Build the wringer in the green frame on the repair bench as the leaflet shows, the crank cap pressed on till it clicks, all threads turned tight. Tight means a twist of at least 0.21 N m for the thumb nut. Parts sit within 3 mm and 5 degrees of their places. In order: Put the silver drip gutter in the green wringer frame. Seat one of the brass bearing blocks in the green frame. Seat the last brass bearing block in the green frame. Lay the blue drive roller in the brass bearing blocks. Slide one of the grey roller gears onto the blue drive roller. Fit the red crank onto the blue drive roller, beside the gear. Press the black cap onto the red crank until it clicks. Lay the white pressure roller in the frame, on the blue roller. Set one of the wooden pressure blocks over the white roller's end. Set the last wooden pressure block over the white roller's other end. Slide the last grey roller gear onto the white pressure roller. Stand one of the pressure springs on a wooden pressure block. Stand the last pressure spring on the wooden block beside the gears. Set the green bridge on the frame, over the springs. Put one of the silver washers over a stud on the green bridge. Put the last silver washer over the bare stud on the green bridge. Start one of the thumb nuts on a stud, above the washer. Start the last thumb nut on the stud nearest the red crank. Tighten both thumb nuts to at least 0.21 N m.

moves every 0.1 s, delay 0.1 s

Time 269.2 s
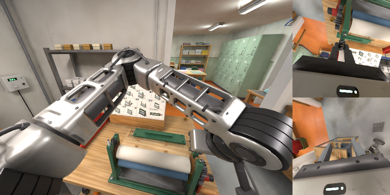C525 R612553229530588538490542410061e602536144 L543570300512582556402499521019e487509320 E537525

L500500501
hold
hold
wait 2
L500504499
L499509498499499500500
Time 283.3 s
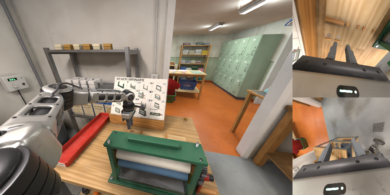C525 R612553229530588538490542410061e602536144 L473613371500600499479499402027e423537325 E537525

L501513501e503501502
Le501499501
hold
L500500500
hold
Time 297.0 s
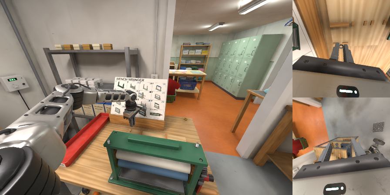C525 R612553229530588538490542410061e602536144 L477608372500600501453501412015e425534326 E537525

L510482460
L508489471
L505494482
L502498492
L501500497
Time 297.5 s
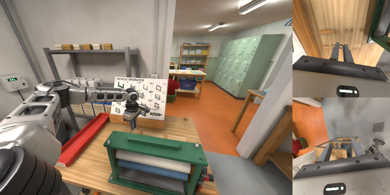C525 R612553229530588538490542410061e602536144 L481602359500600501453501412015e420533323 E537525

hold
hold
L500500500 B500500501
B500500508
B500500522
L499500500 B500500538
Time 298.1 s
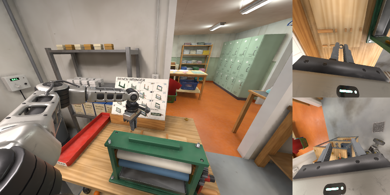C525 R612553229530588538490542410061e602536144 L481602358500600500453500412015e419533323 E537525

R499500501 B500500552
L499500500 B500500562
R500500501 L499500500 B500500568
R500500501 B500500570
B500500569
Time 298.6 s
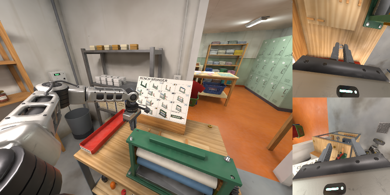C525 R612553230530588538490542410061e603536144 L480602358500600500453500412015e419533322 E537525

B500500564
B500500555
B500500543
R500500499 L501500500 B500500528
B500500512
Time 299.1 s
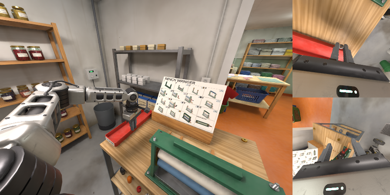C525 R612553230530588538490542410061e602535143 L480603358500600500453500412015e420533323 E537525

R501500498 L502500500
hold
hold
hold
E498500
E483500
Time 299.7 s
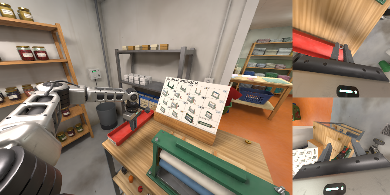C525 R612553229530588538490542410061e602536144 L481603358500600500453500412015e420533323 E537525

E455500
E422500
E398500
E391500
E405500
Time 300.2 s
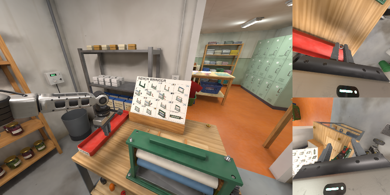C525 R600553272513588546525542413061e624536189 L430603341500600500490500400015e387533285 E515525

E436500
hold
hold
hold
hold
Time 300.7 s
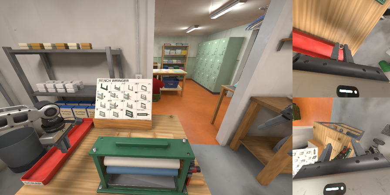C525 R587553293502588548544542421061e628536218 L405603323500600500512500401015e376533259 E502525

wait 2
L510491496500503500500
L521481491500507500500
L531472486500511500500
L537467483500515500500
L541464482500518500500
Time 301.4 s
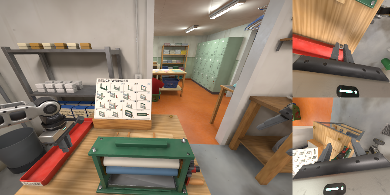C525 R587553293502588548544542421061e628536218 L413595320500600500503500400015e376531259 E502525

L541464481499519500500
L541464482499519500500e509481512
L541464482499518500500e511479514
L542464481500516500500
L542465481499513499500
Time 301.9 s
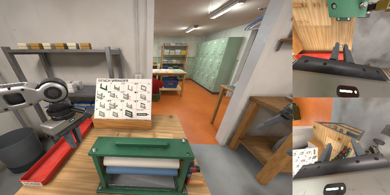C525 R587553293502588548544542421061e628536218 L435576310500600500469500405015e380523264 E502525

L542467482499508499500
L541472482
L533491485
L521509490e511494510
L510516496
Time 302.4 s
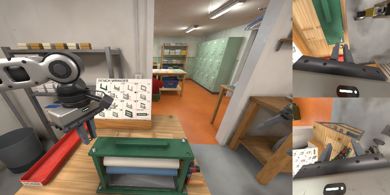C525 R587553293502588548544542421061e628536218 L457563300500600500457500410015e390513274 E502525

L503513500
L500508500
hold
hold
hold
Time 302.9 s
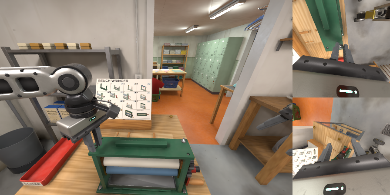C525 R587553293502588548544542421061e628536218 L459567299500600500458500409015e391515275 E502525

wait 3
L495500502
L490501504
L491505504
L496509502
L500511500
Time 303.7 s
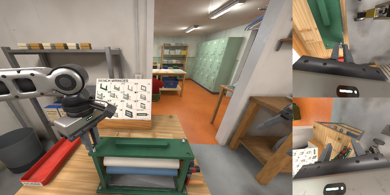C525 R587553293502588548544542421061e628536218 L456569300500600500458500409015e389516274 E502525

L501511500
L500509500
L500507500
L500504500
hold
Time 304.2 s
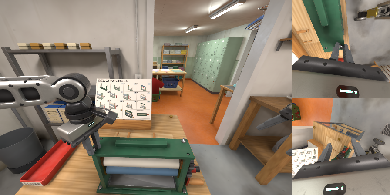C525 R587553293502588548544542421061e628536218 L456573300500600500458500409015e388518274 E502525

hold
L500500500500500500513
hold
hold
hold
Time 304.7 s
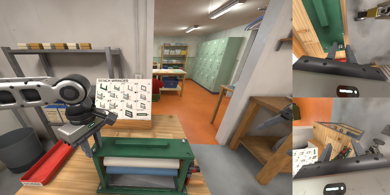C525 R587553293502588548544542421061e628536218 L456574300500600500458500409028e388518274 E502525

R499502501 L500498500
R493511508497499499500 L500490500
R486522516494497499486 L499479500501500500500
R480533525490495498500 L496465502505500500500e498485490
R476541529487493498500 L489456502509500500500e493484482
R473544530485491498500 L470464502514500500500
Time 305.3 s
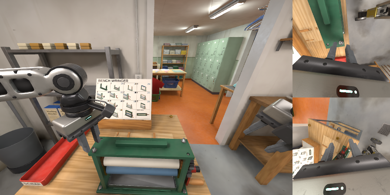C525 R580564301502593538549532419047e627534234 L455562301500600505457505410028e387513270 E502525

R473544530484490498500 L451479502519500499500
R472543531484490498500 L441491502521500499500
R472543531484491499500 L441496501521500499500
R474544530486492499500e469508551 L449498501517500500500
R474544530488493500500 L458498500512500501500
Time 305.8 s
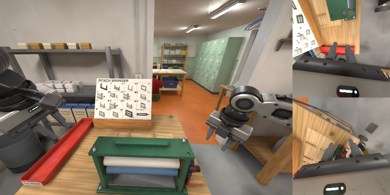C525 R566588318500600509563506423047e615538265 L428553302503592539458536417028e370530240 E502525

R475544531493495500500 L471499500508500501500
R478546530 L482500500504500500500
R484543522 L492500500
R490538514
R496527507
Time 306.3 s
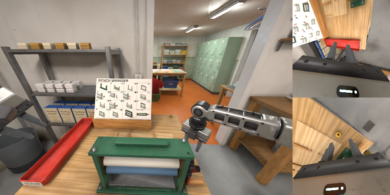C525 R555611332501600499568499427047e601547279 L417553302503588548458545421028e368537231 E502525

R500517502
R500508500
hold
hold
hold
hold
